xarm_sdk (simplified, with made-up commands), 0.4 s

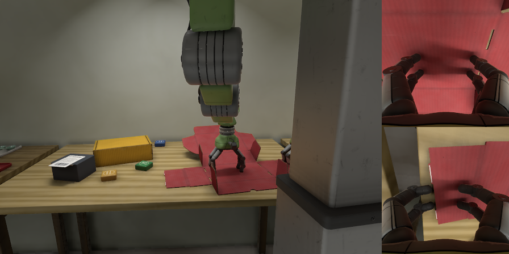R 479 -268 0, 0 13 -99, -1 99 13, 45, tips 18 -31 130, 18 30 130, -18 30 131, -18 -30 130. L 482 43 17, 1 0 -100, 1 100 0, 95, tips 18 55 146, 18 -56 147, -18 -55 146, -18 56 147. Base. Camera -373 316 402, 96 -15 -23, -16 -99 -3
right.set_servo_cartesian([479.0, -268.2, 0.4, 172.4, 0.3, -179.5])
right.set_gripper_position(301)
right.move_thumb(18.3, -30.6, 129.6)
right.move_index(18.4, 30.1, 130.4)
right.move_middle(-18.4, 30.1, 130.6)
right.move_ring(-18.4, -30.3, 129.8)
left.set_servo_cartesian([481.8, 42.7, 17.1, -179.9, 0.5, 179.2])
left.set_gripper_position(642)
left.move_thumb(18.1, 55.3, 146.3)
left.move_index(18.4, -55.9, 146.5)
left.move_middle(-18.4, -55.2, 146.5)
left.move_ring(-18.4, 55.8, 146.6)
base.move(0.0, 0.0, 0.0)

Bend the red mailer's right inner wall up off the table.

right.set_servo_cartesian([478.2, -260.4, -1.6, 171.3, 0.0, -179.6])
right.set_gripper_position(280)
right.move_thumb(18.3, -30.5, 130.3)
right.move_index(18.4, 27.2, 130.6)
right.move_middle(-18.4, 27.1, 130.8)
right.move_ring(-18.4, -27.3, 130.5)
left.set_servo_cartesian([478.0, 43.2, 6.6, -180.2, 0.0, 179.3])
left.set_gripper_position(638)
left.move_thumb(18.1, 54.9, 146.6)
left.move_index(18.4, -55.6, 147.4)
left.move_middle(-18.4, -55.3, 146.7)
left.move_ring(-18.4, 51.2, 147.7)
base.move(0.0, 0.1, 0.0)
